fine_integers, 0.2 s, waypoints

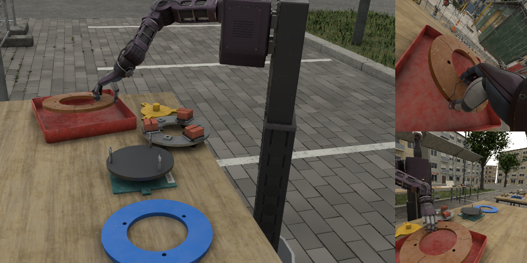R 532 66 83, 5 1 -100, 98 20 5, 52, tips 12 8 104, 18 73 106, 3 72 106, -10 73 102, -23 68 92. Base. Camera -29 1461 651, 14 -90 -42, -98 -17 4
53167,6611,8254,19698,24015,604,5224,1152,768,10447,1773,7283,10558,318,7221,10581,-1042,7254,10217,-2268,6759,9215,0,0,0

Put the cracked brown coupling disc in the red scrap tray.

53162,6593,6373,19627,23928,784,3740,1584,5447,8755,1737,4440,9959,326,5507,10146,-1103,6677,10214,-2278,6751,9215,2,3,1
